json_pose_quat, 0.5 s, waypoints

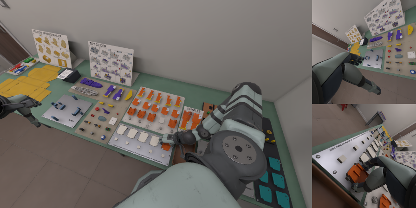R 264 -205 29, -1 0 -100, 77 64 0, 47, tips 13 7 105, 20 67 105, 5 67 105, -8 36 47. L 520 212 389, 0 0 -100, -100 0 0, 81, tips 13 10 103, 18 -89 104, 3 -89 105, -11 -90 102. Base. Head -31 54. Camera 115 -39 748, 50 -30 -81, -52 -85 0
{"right": {"position": [0.264, -0.205, 0.029], "rotation": [0.004, -0.424, -0.906, 0.001], "gripper": 0.047, "thumb": [0.013, 0.007, 0.105], "index": [0.020, 0.067, 0.105], "middle": [0.005, 0.067, 0.105], "ring": [-0.008, 0.036, 0.047]}, "left": {"position": [0.520, 0.212, 0.389], "rotation": [0.000, 0.707, -0.707, -0.001], "gripper": 0.081, "thumb": [0.013, 0.010, 0.103], "index": [0.018, -0.089, 0.104], "middle": [0.003, -0.089, 0.105], "ring": [-0.011, -0.090, 0.102]}, "base": [0.000, 0.000, 0.000], "head": [-0.549, 0.948]}

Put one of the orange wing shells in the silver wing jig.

{"right": {"position": [0.264, -0.204, 0.024], "gripper": 0.051, "thumb": [0.012, 0.004, 0.105], "index": [0.020, 0.069, 0.105], "middle": [0.005, 0.069, 0.105], "ring": [-0.008, 0.035, 0.047]}, "left": {"position": [0.520, 0.213, 0.389]}}
